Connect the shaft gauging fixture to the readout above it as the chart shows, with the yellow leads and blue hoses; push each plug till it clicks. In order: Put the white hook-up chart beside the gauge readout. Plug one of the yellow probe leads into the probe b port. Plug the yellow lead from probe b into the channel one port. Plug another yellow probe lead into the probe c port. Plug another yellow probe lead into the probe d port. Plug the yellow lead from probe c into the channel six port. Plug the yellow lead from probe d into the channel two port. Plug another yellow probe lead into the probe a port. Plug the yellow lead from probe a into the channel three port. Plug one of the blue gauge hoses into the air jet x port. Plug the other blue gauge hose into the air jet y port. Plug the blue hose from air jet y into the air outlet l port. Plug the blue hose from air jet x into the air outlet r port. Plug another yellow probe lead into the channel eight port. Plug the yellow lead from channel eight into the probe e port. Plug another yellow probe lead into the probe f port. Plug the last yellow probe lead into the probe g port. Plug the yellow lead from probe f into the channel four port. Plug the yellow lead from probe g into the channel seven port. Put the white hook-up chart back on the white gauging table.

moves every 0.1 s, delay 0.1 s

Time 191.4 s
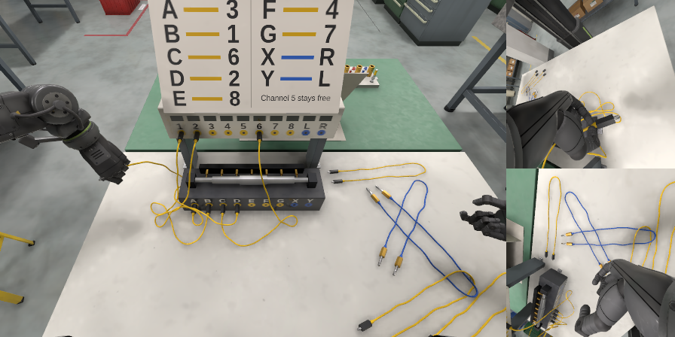C552 R608605310408516536517599501024t513514590i513564591m505537562r492534555l482533550e626533233 L418610339490589544442459570000t513470591i516457592m506462552r491464547l482465543e378541276 E500553

L521489507512523503500t503486492i503512491
L522489507512524503500i503513491
L522490507512524503500
L523490506512524503500
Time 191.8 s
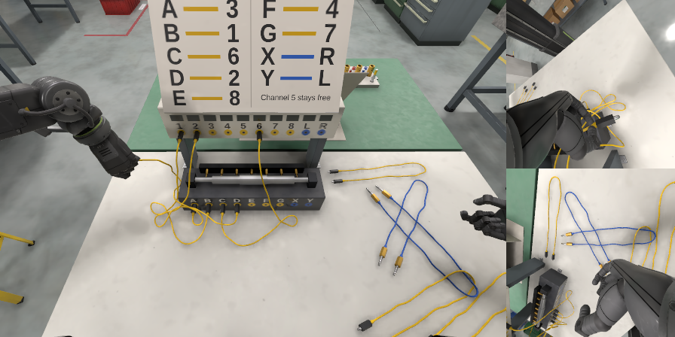C552 R608605310408516536517599501024t513514590i513564591m505537562r492534555l482533550e626533233 L425607342500583556462448577000t513470591i516457592m506462552r491464547l482465543e379540277 E500553

L523491506512524503500
L523491505511524503500t503487493i503511492
L523491505511524503500t503486492i503512491
L524492504511523503500t503487493i503511492
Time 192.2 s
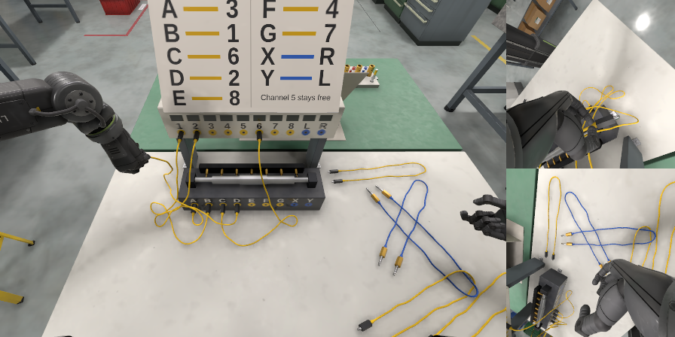C552 R608605310408516536517599501024t513514590i513564591m505537562r492534555l482533550e626533233 L433604345513575564485437576000t513470591i516457592m506462552r491464547l482465543e380539280 E500553

L524492504511523503500t503486492i503512491
L525493503511524503500t502490495i502509495
L525493503511524503500t502492496i502508496
L525494502511524503500t502493496i501507496e507495509
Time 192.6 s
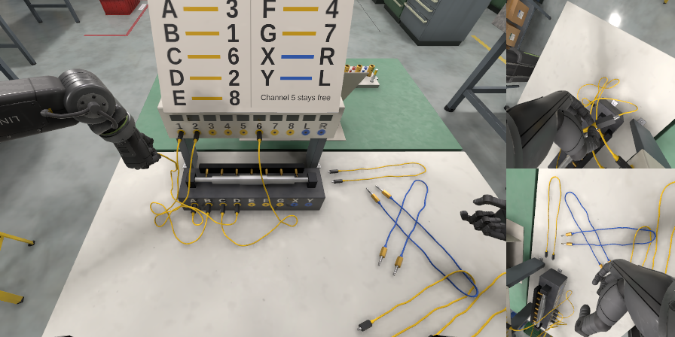C552 R608605310408516536517599501024t513514590i513564591m505537562r492534555l482533550e626533233 L442601346528568568506429570000t513470591i516457592m506462552r491464547l482465543e382538282 E500553

L525494502511524503500t502491496i502508495
L526495502511524503500t502492497i501507496
L526496501510524503500
L526497501510524503500
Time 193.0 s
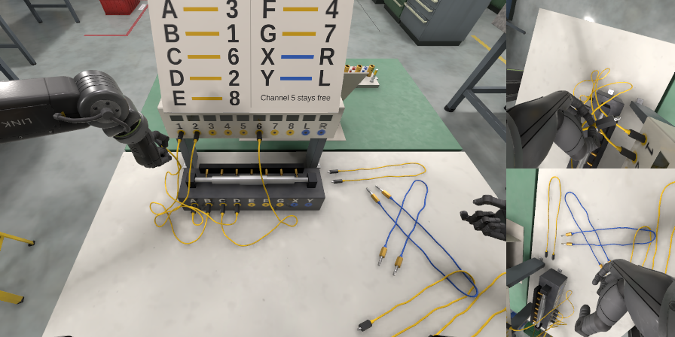C552 R608605310408516536517599501024t513514590i513564591m505537562r492534555l482533550e626533233 L450600347543562566525422557000t513470591i516457592m506462552r491464547l482465543e384537285 E500553

L526498501510524503500t502492496
L526499501511524503500
L527501502511524503500
L527503502511524503500
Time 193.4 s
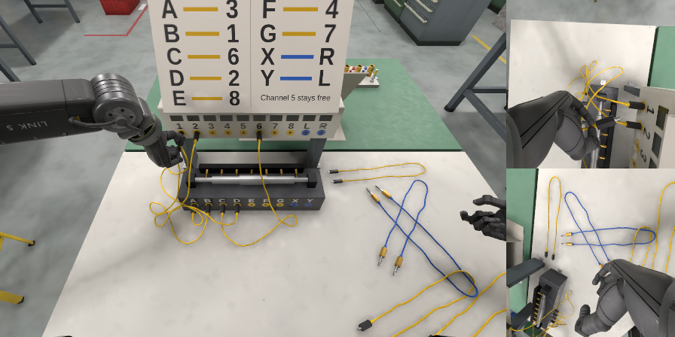C552 R608605310408516536517599501024t513514590i513564591m505537562r492534555l482533550e626533233 L459599348557557559541418539000t513470591i516457592m506462552r491464547l482465543e387537288 E500553

L528506504510524503500
L527511506510524504500e516501517
L525521513510523504500
L521532519509520503500t503491495i502508494
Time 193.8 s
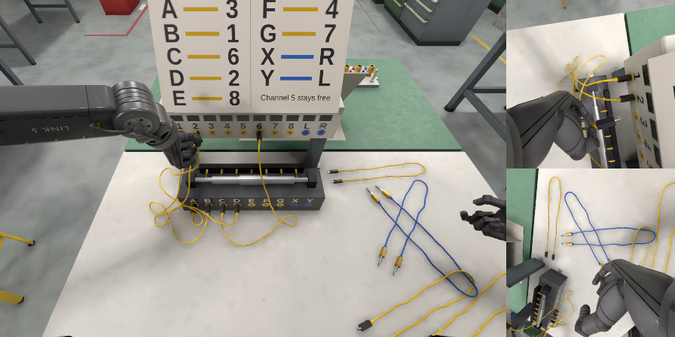C552 R608605310408516536517599501024t513514590i513564591m505537562r492534555l482533550e626533233 L469602350569553548552416518000t513470591i516457592m506462552r491464547l482465543e392538294 E500553

L513538522507514502500t503489494i502510493
L506537521505508502500t503488494i502511493
L500526514t503487493i503512492
Lt504486492i503513491
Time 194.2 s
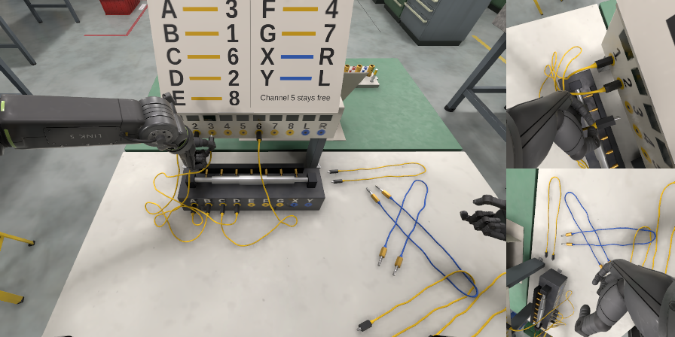C552 R608605310408516536517599501024t513514590i513564591m505537562r492534555l482533550e626533233 L473614356574552542555417506000t513470591i516457592m506462552r491464547l482465543e397544299 E500553

L498505501t504485491i503513490
L499501499500500500500t503489494i502510493
Lt502493496i501507496
L499500499
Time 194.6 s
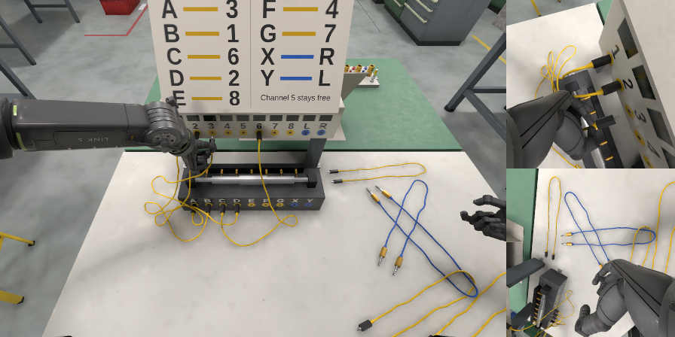C552 R608605310408516536517599501024t513514590i513564591m505537562r492534555l482533550e626533233 L472615357574552542556417505000t513470591i517457592m506462552r491464547l482465543e398544299 E500553

hold
Li497506496
hold
hold
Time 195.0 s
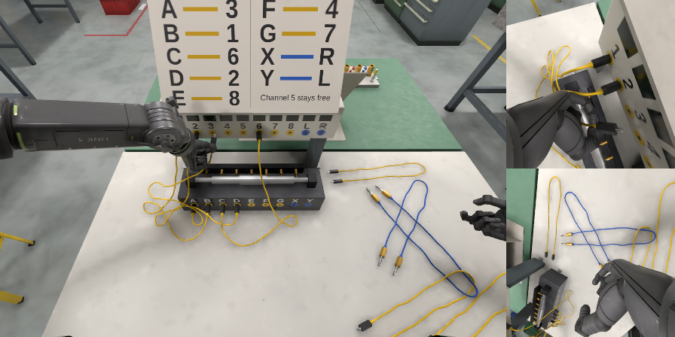C552 R608605310408516536517599501024t513514590i513564591m505537562r492534555l482533550e626533233 L472615357574552542556417505000t513469591i521458592m506462552r491464547l482465543e398544299 E500553

hold
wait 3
L499502501500497500500
L499505503500493500500
L498508505500487500500
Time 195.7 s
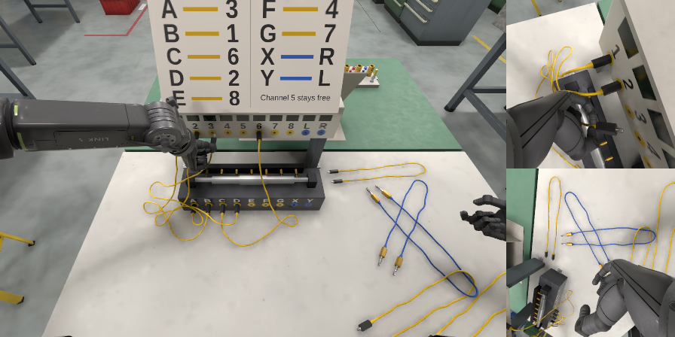C552 R608605310408516536517599501024t513514590i513564591m505537562r492534555l482533550e626533233 L472616357573552544556417507000t513469591i521458592m506462552r491464547l482465543e398545300 E500553

L498509506500483500500
L498509506501483500500
L499509505501485500500
L499506503501490500500
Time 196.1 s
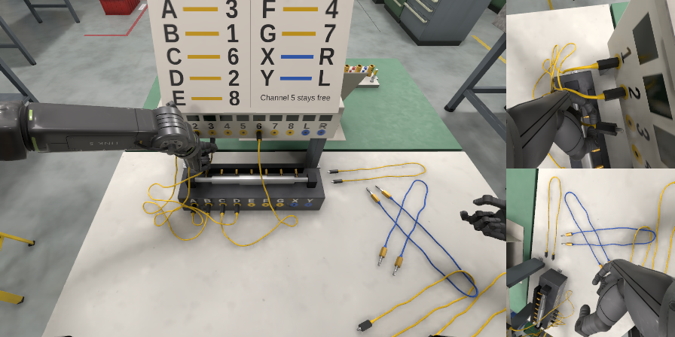C552 R608605310408516536517599501024t513514590i513564591m505537562r492534555l482533550e626533233 L472619360564552556554417516000t513469591i521458591m506462552r491464547l482465543e401547301 E500553

hold
hold
hold
hold
hold
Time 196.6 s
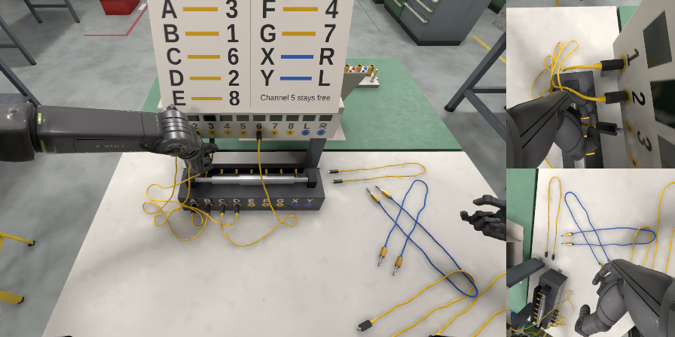C552 R608605310408516536517599501024t513514590i513564591m505537562r492534555l482533550e626533233 L472619361561552559553417518000t513469591i521458591m506462552r491464547l482465543e401548302 E500553

hold
L499499501
L498499504
L498499508
L499500509e507497505
L499500507e506497504
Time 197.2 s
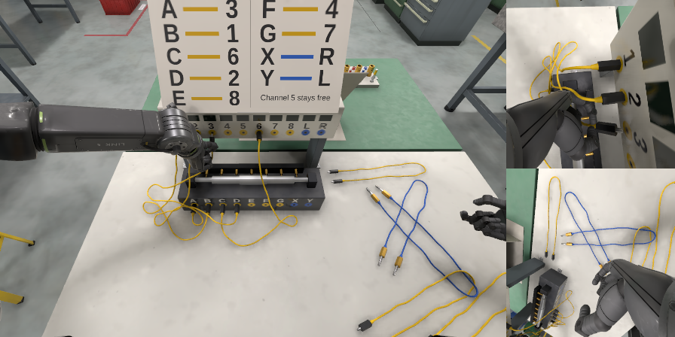C552 R608605310408516536517599501024t513514590i513564591m505537562r492534555l482533550e626533233 L472620363561552559553417518000t512469591i521458591m506462552r491464547l482465543e402548303 E500553

L499499504
Lt503492496
L499498501500500500500t504491496i497506496
Lt504490495i497507495
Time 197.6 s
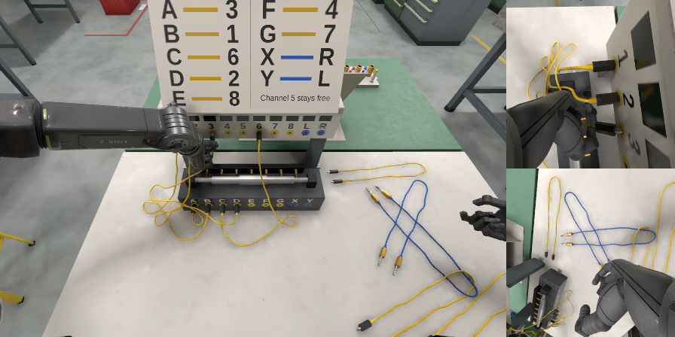C552 R608606310408515536517599501024t513514590i513564591m505537562r492534555l482533550e626533233 L472620364561552559553417518000t512469590i520458591m506462552r491464547l482465543e403547303 E500553

L499499500t504488494i498509494
Lt506487493i502512492
Lt506486492i503513490
hold
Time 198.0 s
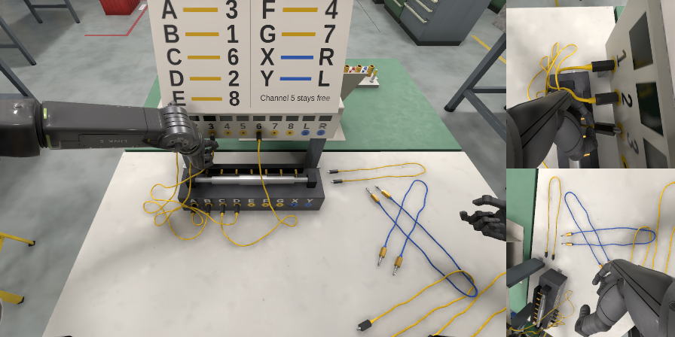C552 R608606310408515536517599501024t513514590i513564591m505537562r492534555l482533550e626533233 L472620364561552559553417518000t510469590i516457592m506462552r491464547l482465543e403547303 E500553

hold
Li503513491
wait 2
L499498500
L499497499
L499495499
